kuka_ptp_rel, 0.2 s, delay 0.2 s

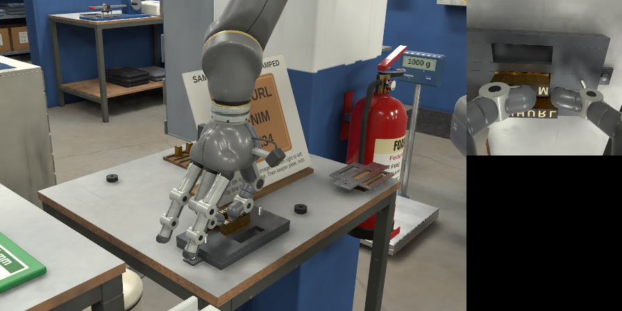R joints 7 34 9 121 -20 28 -49, 520 9 45, 3 0 -100, 58 81 2, 13, tips 0 -20 158, 30 107 170, 0 16 161, -30 107 170. Torso joints 792. Base. Camera 418 760 446, 11 -93 -35, -99 -12 1

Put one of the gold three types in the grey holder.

PTP_REL {A1 1.07, A2 1.31, A3 0.50, A4 -5.01, A5 -0.63, A6 4.44, A7 -2.81}
GRIP(12.6)
SET_index({index_x 0.0, index_y 5.3, index_z -3.6})
SET_middle({middle_x 0.0, middle_y -0.1, middle_z -0.9})
SET_ring({ring_x 0.0, ring_y 5.1, ring_z -4.3})
